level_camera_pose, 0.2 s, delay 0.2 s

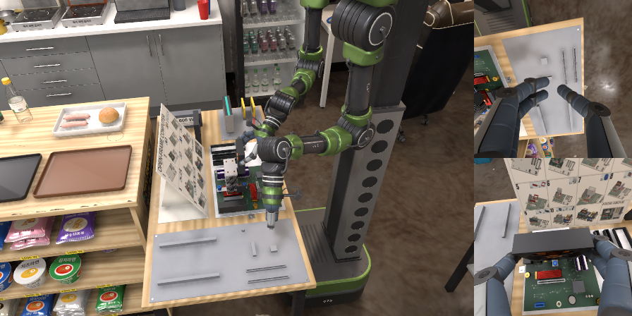R -19 863 1024, -72 69 -7, -10 -1 100, 86, tips 0 -51 145, 12 52 146, -12 52 146. L 69 874 711, 0 100 0, -13 0 -99, 12, tips 0 15 146, 12 -14 146, -12 -14 146. Base. Camera 1068, -3 65 76, 100 4 0
R495716506428569493490499600086t500500500i500500500m500500500 L517719428500600500487500401012t500500500i500500500m500500500 B500500500

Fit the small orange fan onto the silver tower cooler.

R496727505429570492489500599071t500531496i500473498m500473498 L517718428500600500487500401013
